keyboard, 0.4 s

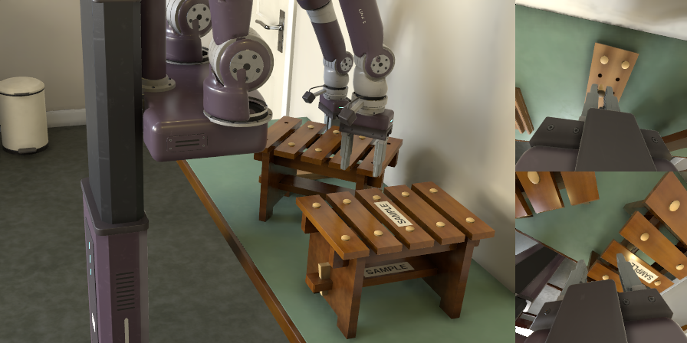R 240 590 1325, 0 100 1, 91 0 -42, 56. L 242 749 1867, 0 100 0, 33 0 -94, 14. Base. Camera 842, 2 42 91, 100 -5 0

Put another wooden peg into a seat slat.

L> a23 r92 s30 x14
